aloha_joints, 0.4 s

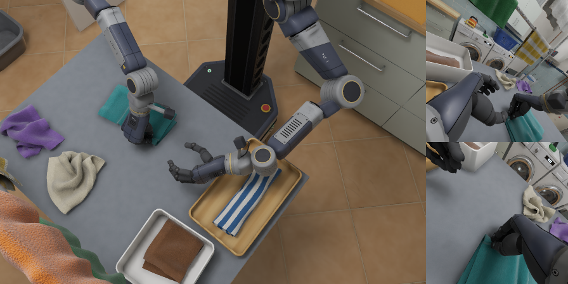R joints 1 92 -113 70 76 -58 77, 539 60 24, -23 5 -97, 97 4 -22, 0, tips 15 40 125, 22 51 126, 2 49 126, -13 47 122, -28 49 109. L joints 74 60 -90 80 135 -44 -4, 544 206 124, 0 -95 -31, -100 0 -1, 55, tips 15 -12 124, 21 -81 125, 4 -82 125, -12 -82 122, -27 -85 110. Torso joints 543. Base. Camera 766 494 1099, -30 -23 -93, -61 79 0
[1.286, 1.043, -1.575, 1.398, 2.358, -0.770, -0.074, 0.57, 0.015, -0.012, 0.124, 0.021, -0.081, 0.125, 0.004, -0.082, 0.125, -0.012, -0.082, 0.122, -0.027, -0.085, 0.110, 0.021, 1.610, -1.981, 1.223, 1.332, -1.004, 1.344, 0.00, 0.015, 0.040, 0.125, 0.022, 0.051, 0.126, 0.002, 0.049, 0.126, -0.013, 0.047, 0.122, -0.028, 0.049, 0.109, 0.543, 0.000, 0.000, 0.000]

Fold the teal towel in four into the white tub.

[1.286, 1.043, -1.575, 1.398, 2.359, -0.770, -0.074, 0.57, 0.015, -0.012, 0.124, 0.021, -0.081, 0.125, 0.004, -0.083, 0.125, -0.012, -0.083, 0.122, -0.027, -0.085, 0.109, 0.023, 1.613, -1.978, 1.227, 1.333, -1.008, 1.344, 0.00, 0.020, 0.077, 0.106, 0.018, 0.029, 0.115, 0.005, 0.038, 0.120, -0.013, 0.047, 0.122, -0.028, 0.049, 0.109, 0.543, 0.000, 0.000, 0.000]
